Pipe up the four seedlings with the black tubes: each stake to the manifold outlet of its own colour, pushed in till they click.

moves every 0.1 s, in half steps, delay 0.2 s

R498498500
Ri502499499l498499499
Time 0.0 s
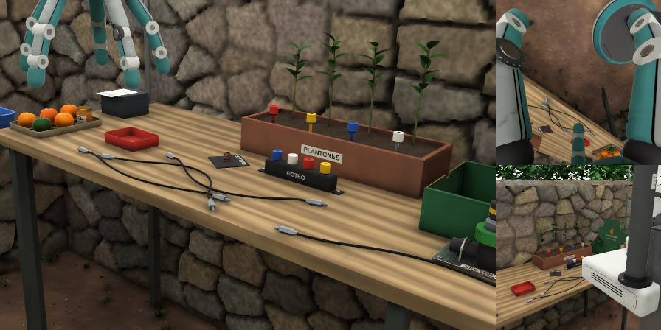C519 R454528428500600500431500573158t500410647i585472647m553573647r447573647l415472647e376406454

Ri510497495l490497495
Ri519494489l481494489
Ri518494489l482494489
Ri516495489l484495489
Ri512496491l488496491
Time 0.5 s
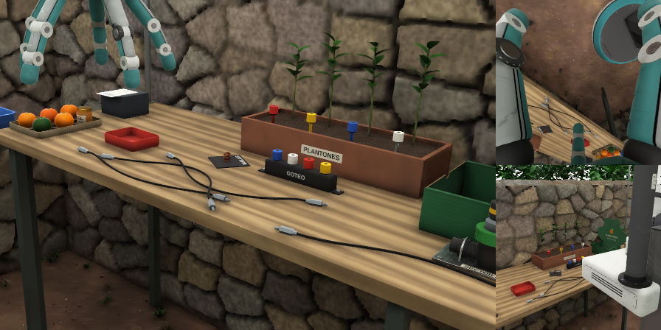C519 R454528428500600500431500573158t500410647i597468640m553573647r447573647l403468640e376406454

Ri507498494l493498494
Ri504499496l496499496
hold
B502498500
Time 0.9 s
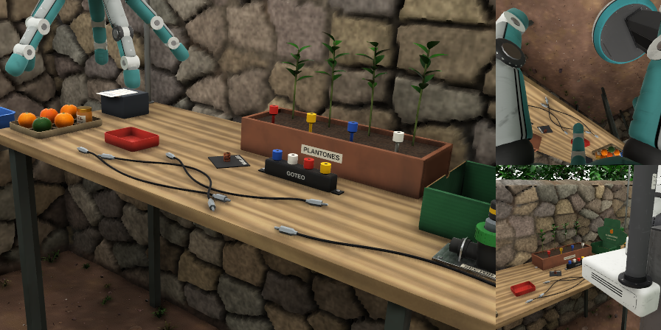C519 R454528428500600500432500573158t500410647i611464631m553573647r447573647l389464631e376406454

B506493500
R502500500 B512485500
B518477500
B524470499
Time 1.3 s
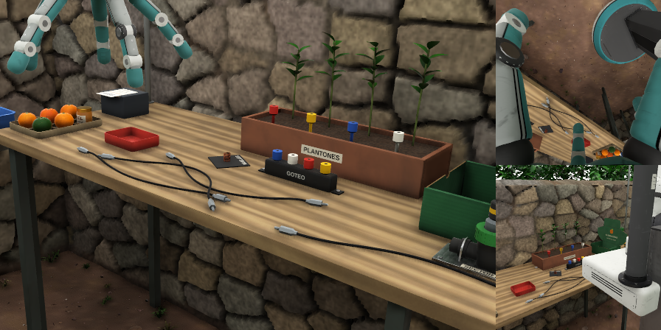C519 R456527428500600500432500573158t500410647i612464629m553573647r447573647l388464629e377406454

B529465499
B534460499
B537455499
B539452499
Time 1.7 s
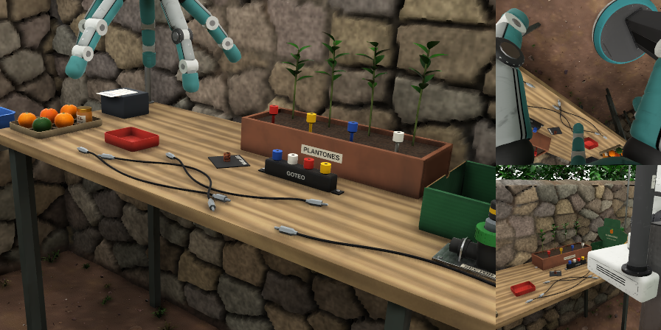C519 R474527425500600500432500573158t500410647i612464629m553573647r447573647l388464629e393406452

B541450500
B542449499
B542448499
B542449499
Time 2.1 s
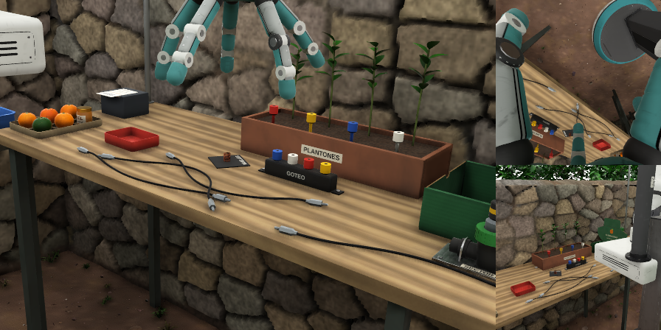C519 R502527421500600500432500573158t500410647i612464629m553573647r447573647l388464629e420406448

B540451499
B537454499
B534459500
B530464500
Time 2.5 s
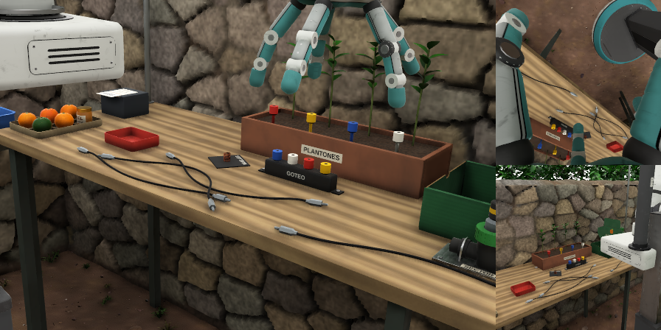C519 R531528416500600500432500573158t500410647i612464629m553573647r447573647l388464629e449406444

B526469499
B520475499
B514482500
B508490500
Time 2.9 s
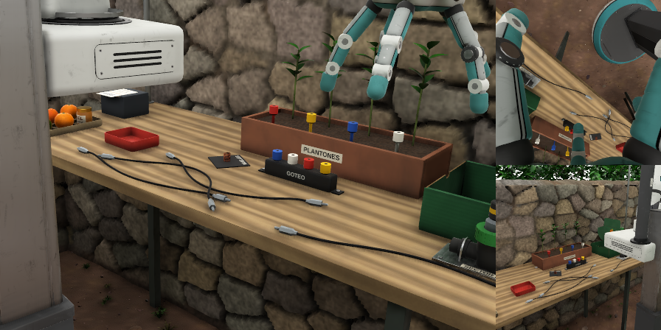C519 R551528414500600500432500573158t500410647i612464629m553573647r447573647l388464629e470406441

hold
hold
hold
hold
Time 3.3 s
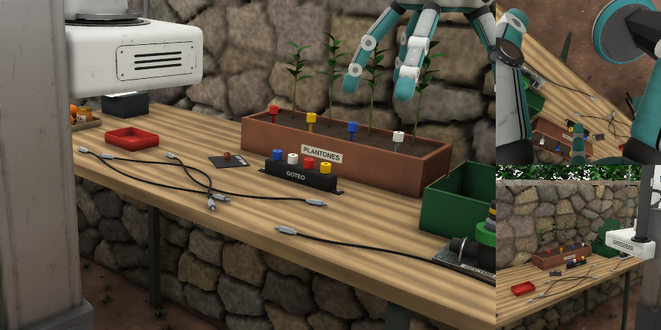C519 R555528413500600500432500574158t500410647i612464629m553573647r447573647l388464629e477406440

hold
hold
hold
hold
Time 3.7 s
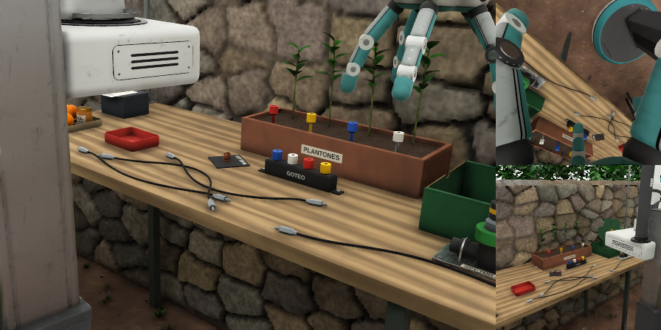C519 R555528413500600500432500574158t500410647i612464629m553573647r447573647l388464629e477406440

R492498512498506500500t500503500m499498500r501498500
R484498528498516502500t500506500m497495500r503495500
R472498552496528502500t500509500m495493500r505493500
R460502572492538502500t500510500m494492500r506492500
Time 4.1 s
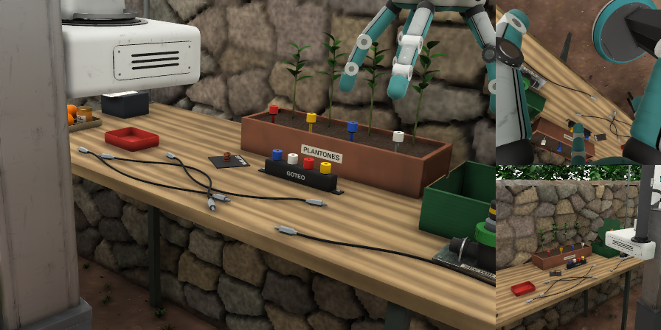C519 R554528415500600499435500576158t500412647i612464629m552572647r448572647l388464629e476406441

R450506590492544504500t500510500m494492500r506492500
R444510600492546504500t500507500m493491500r507491500
R442512604490546502500t500505500m494491500r506491500
R440514604492546500500t500505500m494491500r506491500
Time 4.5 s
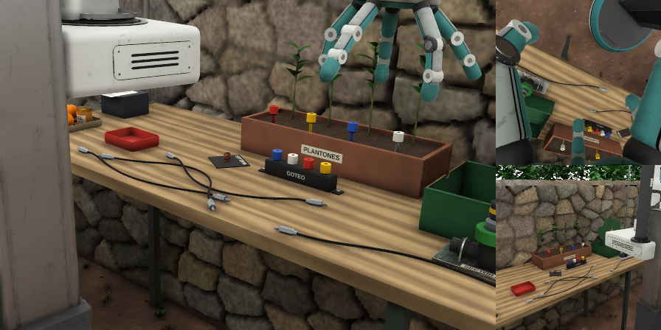C519 R545529431496600494460504592137t500424647i612464629m545562647r455562647l388464629e469403446

R440514602494546500500t500506500m494491500r506491500
R440514600494546500500t500507500m493491500r507491500
R440516600494546498500t500508500m493491500r507491500
R440518600494546498500t500508500m493491500r507491500
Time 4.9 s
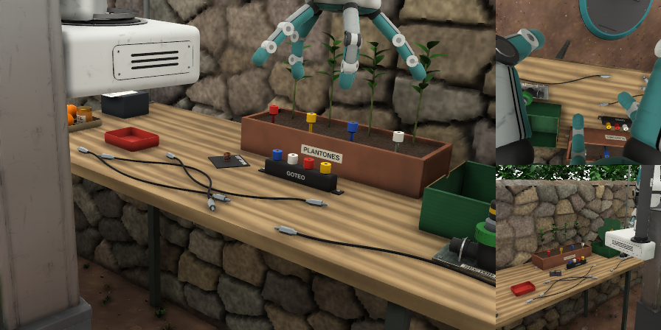C519 R531532454494599489494511599115t500431647i612464629m538551647r462551647l388464629e461402451

R440518598496546498500t500508500m493491500r507491500
R438518598498546496500t500508500m493491499r507491499
R436518598498548494500t500508500m493490495r507490495
R434518596498550494500t500509500m493490491r507490491
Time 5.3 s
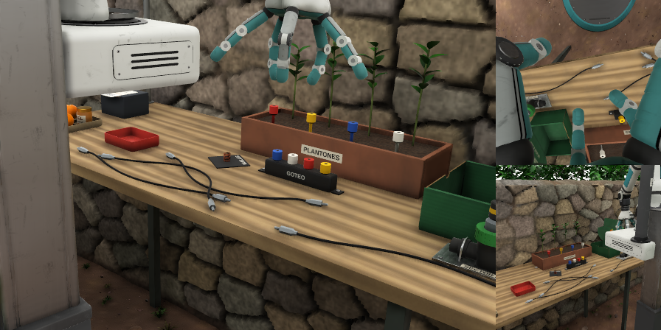C519 R518536476492599485529516594091t500441647i612464629m530541647r470541647l388464629e458401454

R434520596500550494500t500510500m494491489r506491489
R434520596500550494500t500511497m494492490r506492490
R434520594502552494500t500511493m494492494r506492494
R432522592504554492500t500511490m494492497r506492497
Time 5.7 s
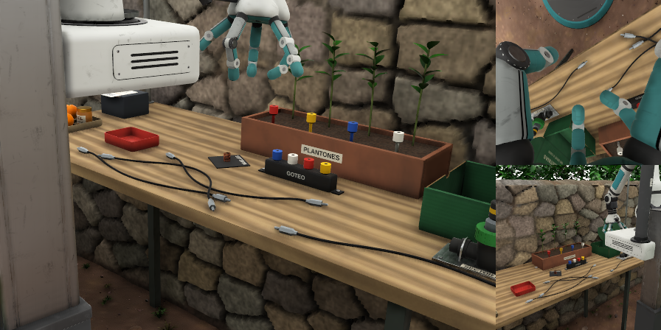C519 R503540498493599486562516577063t500452647i612464629m521528637r479528637l388464629e459402459

R430522590506556490500t500511489m494492499r506492499
R428522588510556490500t500511492m497495500r503495500
R432522578512548492500t500510496m497496500r503497500
R440520564514540492500t500508499
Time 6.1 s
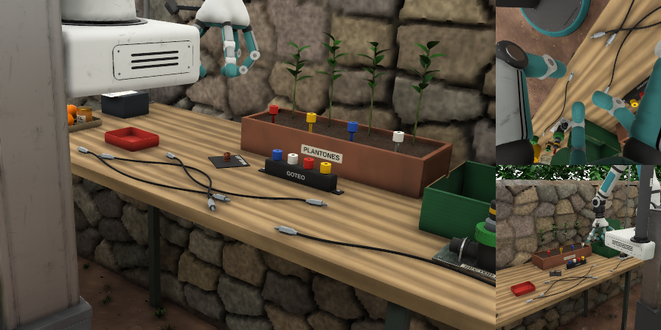C519 R487545518496599490589509545039t500466636i612464629m514520633r486519633l388464629e460403467

R456514544512526494500t500506499
R472508526510514498500t500505500
R488502512t500503499m499499499r501498499
Rt500505497i499500501m497497497r502496497l501500501
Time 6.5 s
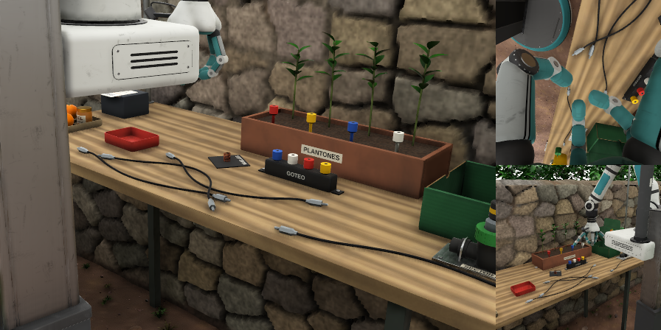C519 R476549530500600497597501523029t500475633i612464629m512517633r488518633l388464629e457404474

Rt500501500i500500501m500501500r500499500l500500501
R500500498r499501501
Ri501500500m502502501l499500500
R500504498
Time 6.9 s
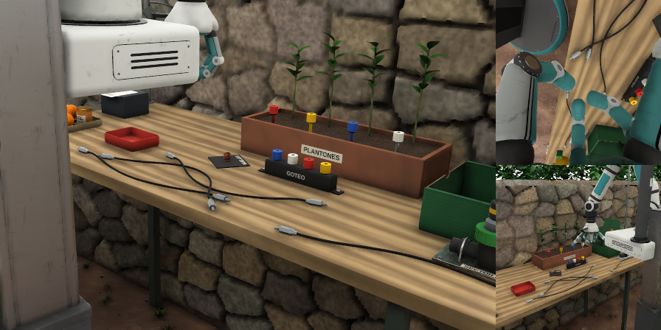C519 R475549532500600500598500520023t500480632i613463629m511516632r489515632l387463629e457404474

R500512498e500516500
R500524496e498528496
R500534496e498538498
R502542498e500542504
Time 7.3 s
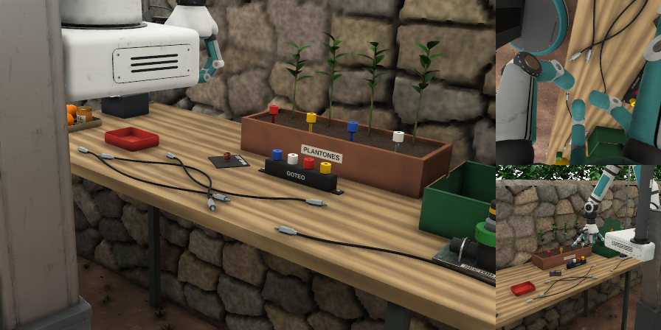C519 R474551532500600500598500520026t500479633i612464630m512517632r488517633l388464630e457406475

R502550498e502546510
R500546498e502544508
R500540498e500540502
R500538496e500540500
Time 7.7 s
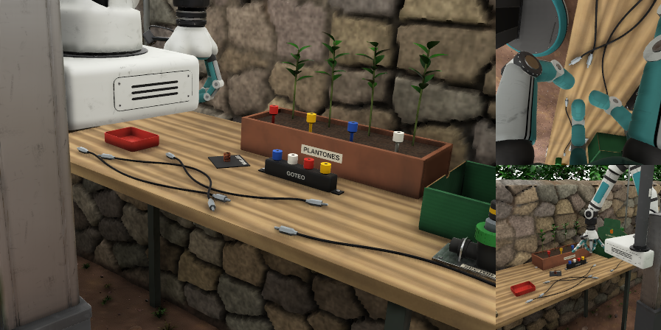C519 R474561532500600500598500520026t500479633i612464630m513517632r488517633l388464630e457415476

R500540496e500540502
R500536498e500540500
R500538498e500540500
R500536498e500540498
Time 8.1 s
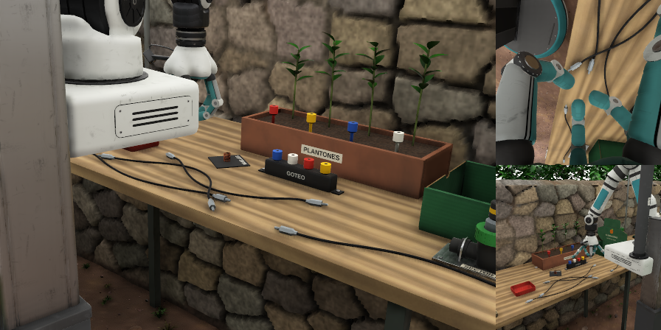C519 R474571532500600500598500520026t500479633i612464630m513517632r488517633l388464630e457424476

R502538496e500540500
R502536498e500540500
R500538498e500540500
R500538498e498540500
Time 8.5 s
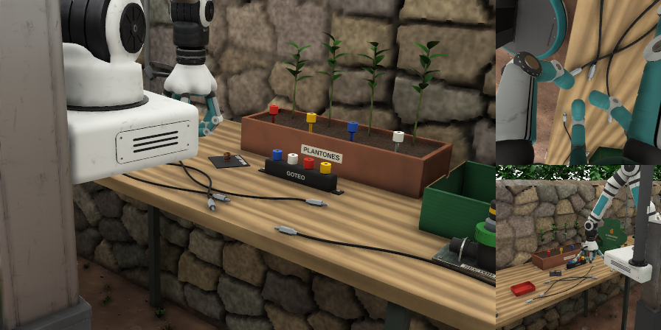C519 R475580532500600500598500520026t500479633i612464630m513517632r488517633l388464630e457433476

R500538496e500540500
R500538496e500540502
R500536498e500538500
R500538498e500540502
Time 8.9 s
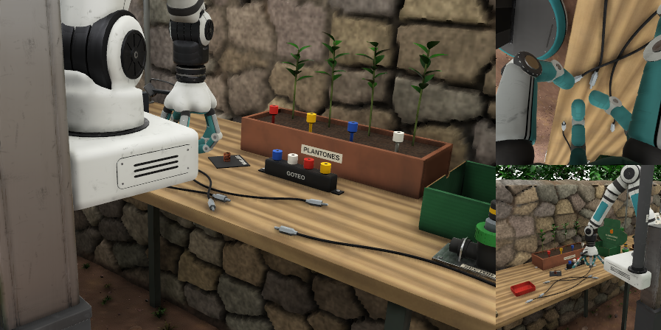C519 R474589532500600500598500520026t500479633i612464630m513517632r488517633l388464630e457442476

R500536498e500540500
R500536498e498540498
R500532498e498538494
R500522498e496532490
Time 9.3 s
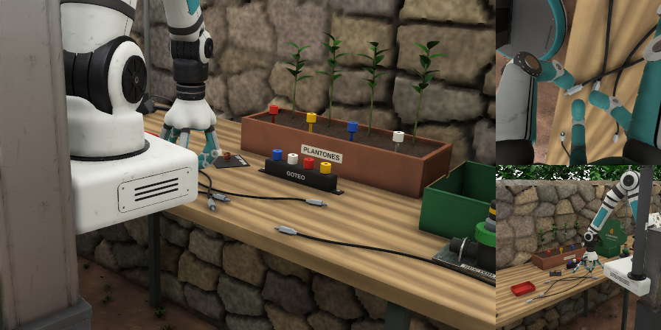C519 R474597532500600500598500520026t500479633i612464630m513517632r488517633l388464630e457450476

R500510498e498518492
hold
hold
hold
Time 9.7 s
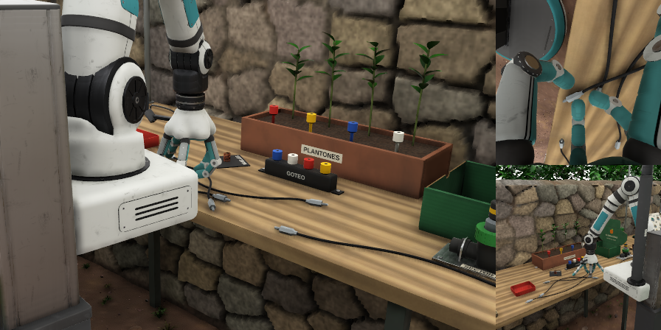C519 R474602532500600500598500520026t500479633i612464630m513517632r488517633l388464630e457457474

hold
hold
R508508494
R518516490
R532528484
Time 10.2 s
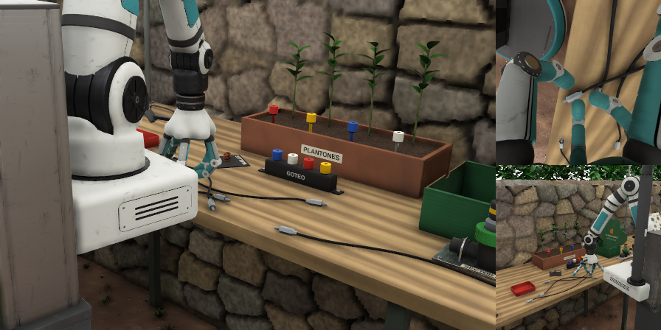C519 R474602532500600500598500520026t500479633i612464630m513517632r488517633l388464630e457457474

R540538480
R540542480500500498500
R534540484
R522532488
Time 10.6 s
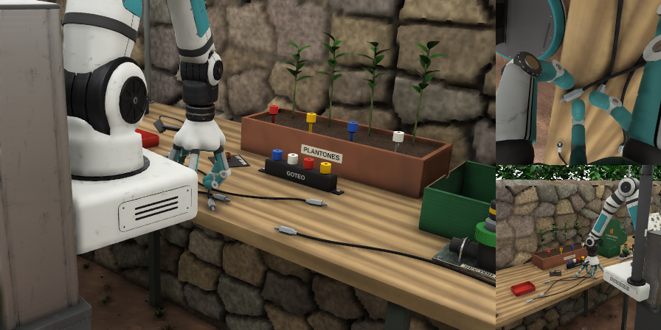C519 R481608529499600500598501520026t500479633i612464630m513517632r488517633l388464630e461459479

R510526492
R504518496
R500516496m501503504
Rm502505506
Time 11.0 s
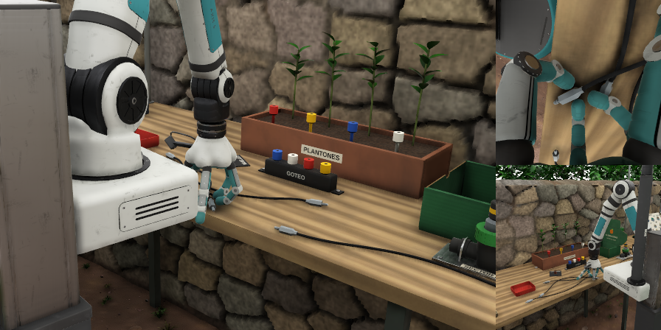C519 R486615527500600500598499520024t500479633i612464630m511514629r488517633l388464630e466462485

R498512492m502506508
R498512492m503507509
Rm503508510
Rm504509510
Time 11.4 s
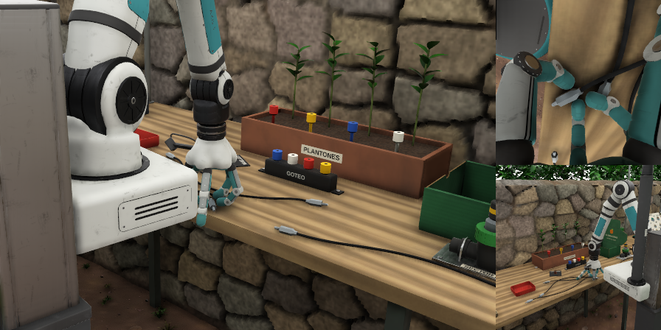C519 R486615528502600502598498520023t500479633i612464630m511513627r488517633l388464630e466462485

Rm504511511
Rm505512511
Rm505513511
hold
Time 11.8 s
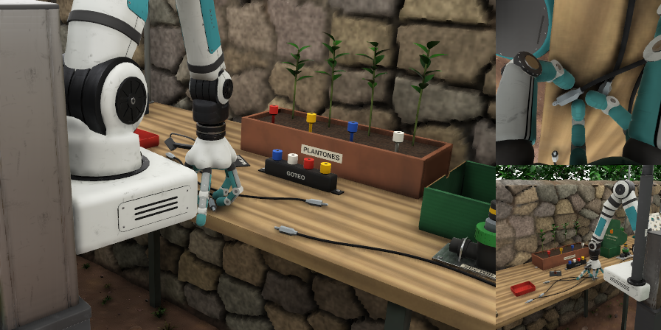C519 R486615528502600502598498520023t500479633i612464630m511513629r488517633l388464630e466462485

Rm506514511
Rt500502500m502507508r501498500
R498514496t500505500m499501504r503496500
R498510496t500505500m498500503
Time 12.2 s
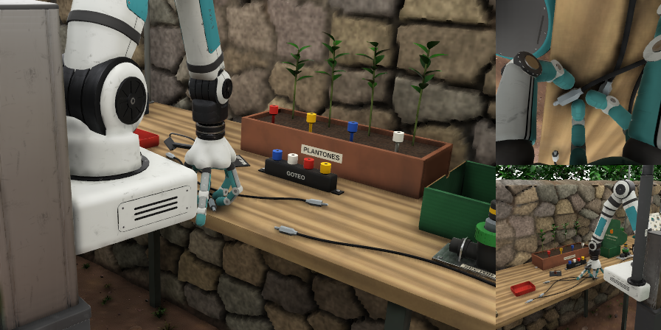C519 R486615527502600502598497520023t500479633i612464630m511513630r488517633l388464630e465462484

R496508496t500505500m498499503r503496500
R496506496t500505500m499499503r503496500
R496506496t500505500m499498502r503496500
Rt500505500m499497502r503495500
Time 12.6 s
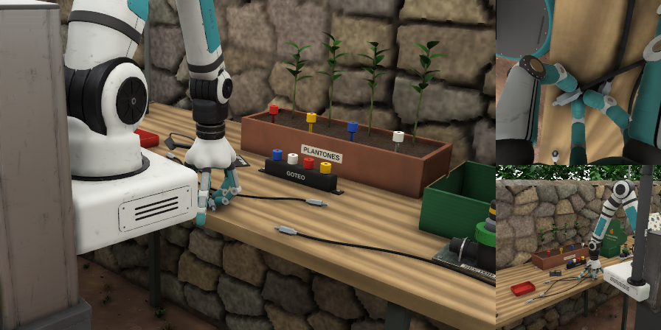C519 R486615528502600502598498520015t500484633i612464630m508511630r490513633l388464630e465462484

Rt500501499m499497501r501499499
Rt500500499m499497501
Rt500507495i499500500m499498498r505494494l501500500
Rt500513491i497501503m496495495r508490491l503501502
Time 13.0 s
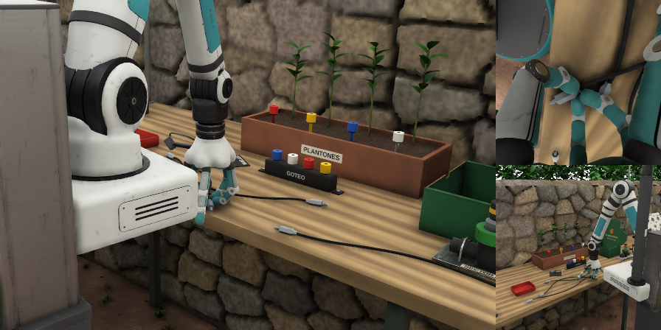C519 R486615528501600501598498520008t500488634i612464630m506508631r492511635l388464630e465462485

Rt500516486i494502505m494493491r510486487l506502505
Rt500514488i494502505m494492492l506502504
Rt500514488i494502505l504501503
Ri494502505l502500502
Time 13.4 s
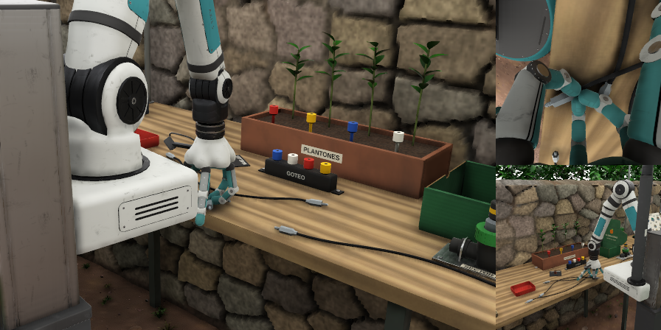C519 R486615528501600501598499520003t500491632i608465634m505506630r494509632l394466635e465462485

hold
hold
Rl501500500
Rl502501501
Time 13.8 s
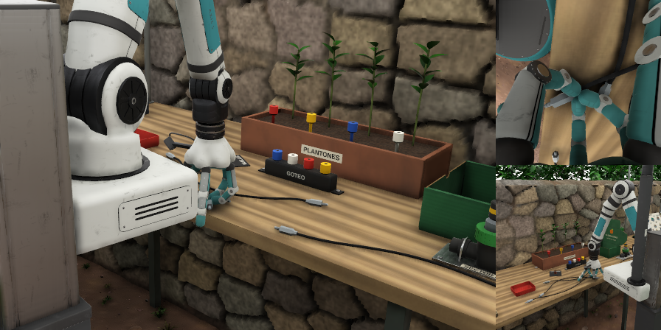C519 R486615528501600501598499520003t500491632i601467639m505506630r494509632l400467640e465462485

Rl503501502
Rl505502503
hold
hold
R500492496498498502500l503501501
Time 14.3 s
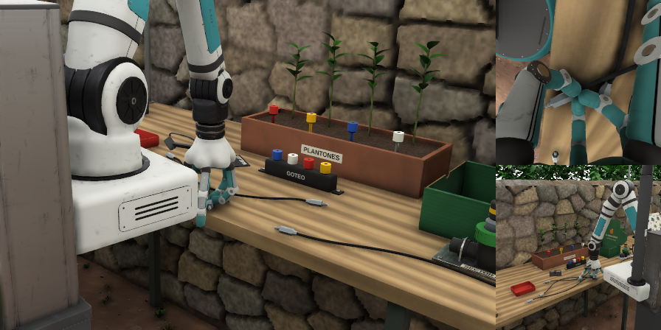C519 R486615528501600501598499520003t500491632i601468639m505507630r494509632l403468641e465462485

R502476500
R512452510498494502500t500512489m494492493r508488490l503501501
R522434520500488502500t500510492i499500501m496494495r506491492l504501502
R536434534502480502500
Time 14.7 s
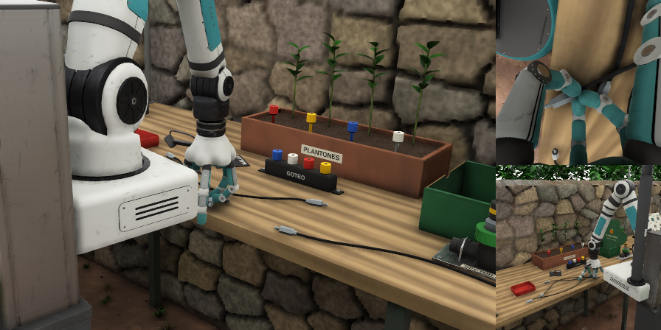C519 R486613528500600500598500521003t500491632i600468640m505507630r494509632l408470644e465461483

R548444548500470502500r506490492
R560464558500462500500t500511490m495493494r507489491
R568484564502456500500t500513488m494492492r508488489
R572506562502452500500t500514487m493491491r509487488
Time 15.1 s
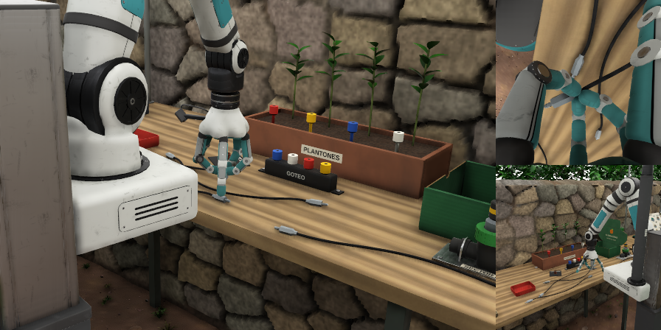C519 R493599536499600501593501536003t500491632i598468641m505507630r494509633l411471645e464459477

R568524558500448498500i502499499
R556542546500450498500
R542552532500458498500
R526552516500472496500
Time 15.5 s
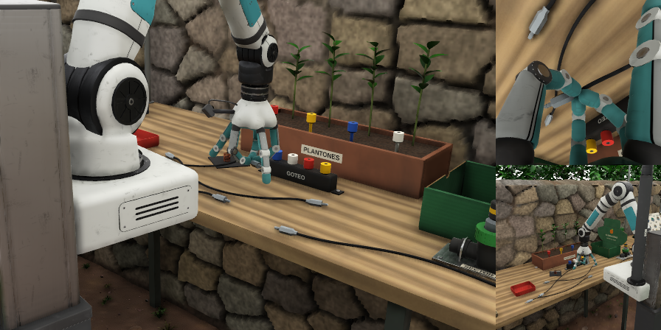C519 R508600550499600500574501567003t500491632i598468641m505507630r494509633l411471646e472465488

R512544506502484496500
R504532500i499500500
R502520498t500511490i499501501m495493494r507489491
R500514496t500511491i498501501r507490491
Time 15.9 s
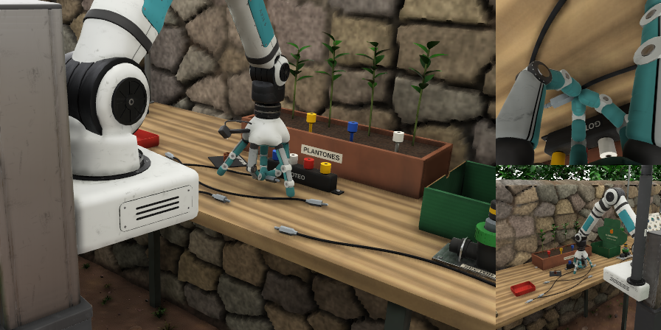C519 R515612555500600500556500583003t500491632i599468640m505507630r494509633l411471646e479473497

R500516494t500512489i497501502m494492493r508489490
Rt500514488i499500500m493491492r509487489
R498512494t500515487i498500501m493491491r509487488
hold
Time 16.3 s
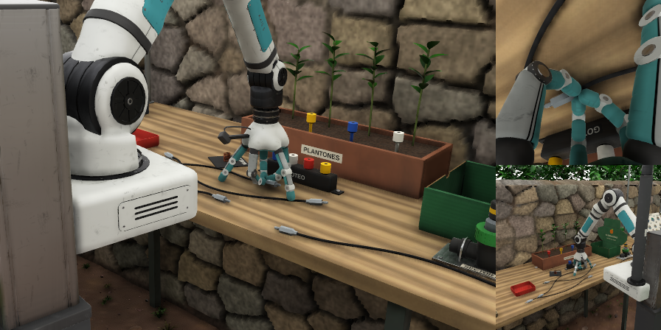C519 R515613556502600499556500583003t500491632i598468641m505507630r494509633l411469645e479474499

Ri496501502m493490490
Ri498501501l499502500
Rt500509491i502500499m496495494r506491491l493500497
R500508492506500508500t500497497i508498495m502504499r499501497l484497491
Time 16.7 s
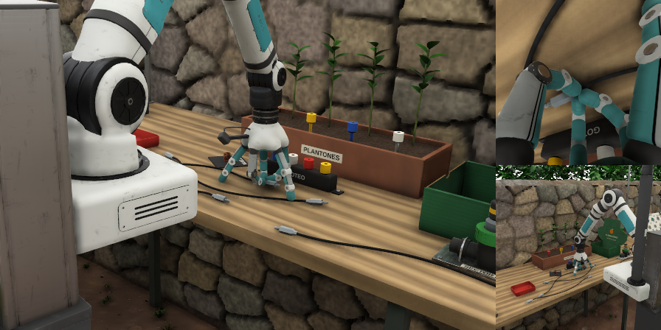C519 R515614556503600498556500583002t500492633i597468642m505507631r494509633l411469645e479474499

R500508492t500489500i509497494m507510502r494507500l482496489
R500508494508500508500t500487500i513496489m508511502r494508500l481495487
Rt500489502m506509503l484495487
R498498496506500504500t500496501m503504501l488497489
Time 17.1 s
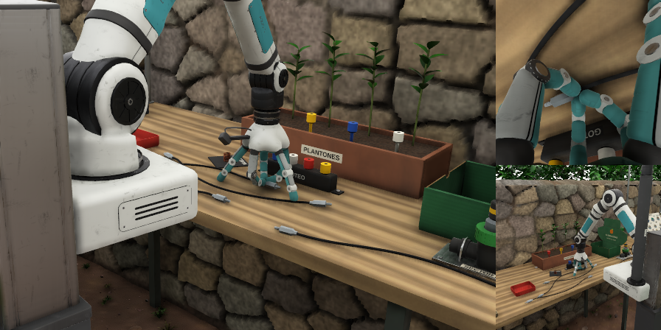C519 R515615555501600498556501583008t500488631i603467638m507509630r492510632l400467639e480475499

R498490496i507498494l494498494
R502484496502500502500l500500501
R510476492502500502500i504499496l503501503
R520470484i503499497
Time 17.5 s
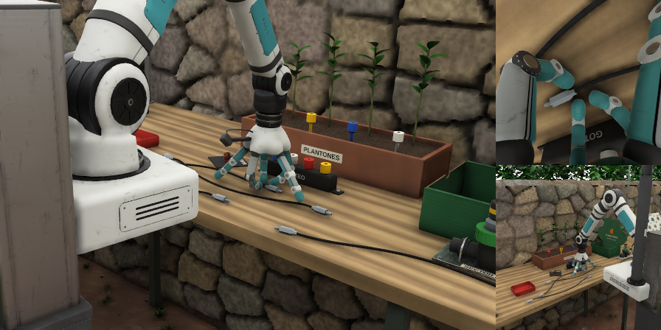C519 R515615555498600502556500583027t500479633i609465633m513517633r488517632l384463626e480474498

R532466472
R542468468i502499498l498499498
R536476472i503499497
R526482480i502499498
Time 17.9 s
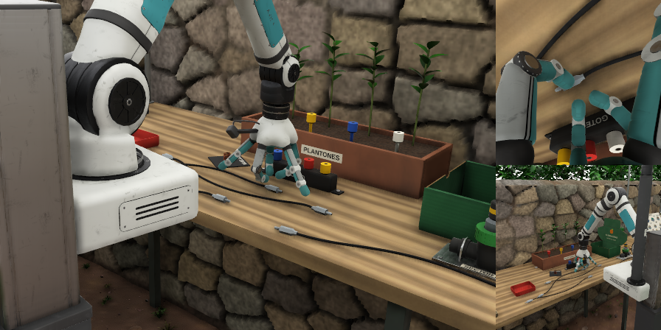C519 R519609552497600503556499583027t500479633i611464631m513517633r488517632l390464632e481471494

R514490488l499500499
hold
hold
Rl499500499
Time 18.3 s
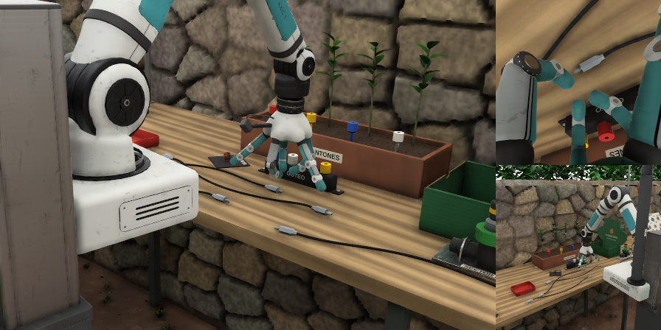C519 R526605548497600503556499583027t500479633i612464630m513517633r488517632l387463629e482470490

Rl498499498
hold
R500498496
R500496496l499500499
hold
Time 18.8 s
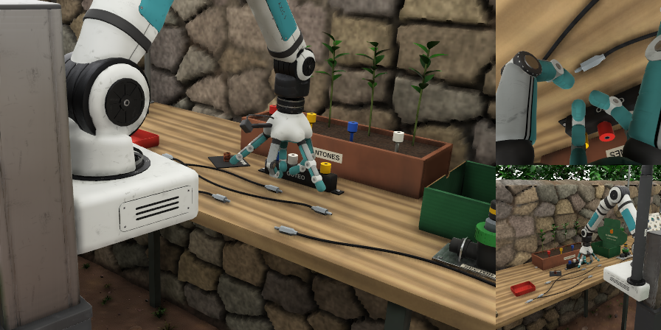C519 R526605548497600502556500583027t500479633i613463629m513517633r488517632l388464630e482470490

hold
hold
R492506502500506500500l498499498
R482516508498512498500
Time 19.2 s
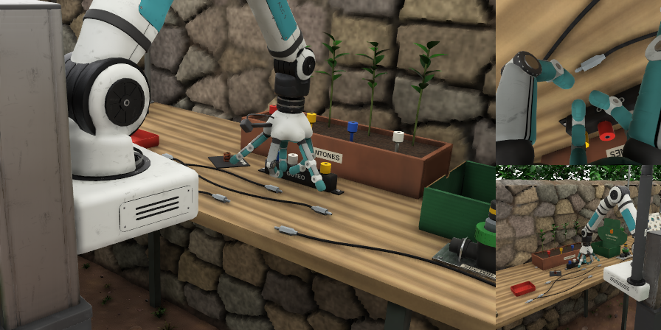C519 R526605548497600502556500583027t500479633i613463629m513517633r488517632l389464631e482470490

R470528516496518498500
R466536522496522498500l499500499
R472536518498518498500
R482532508500510498500
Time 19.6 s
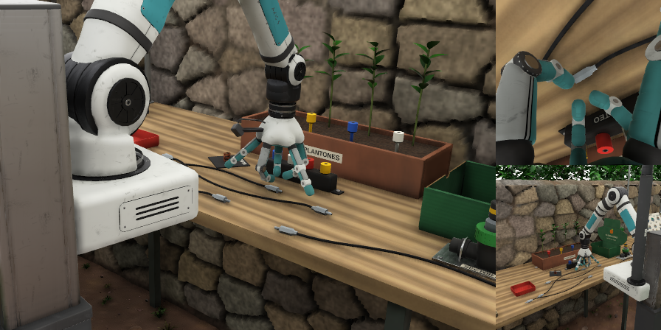C519 R521609550499600500565501576027t500479633i613463629m513517633r488517632l387463629e481471493

R492522502
R498512500
R500504500l498499498
hold
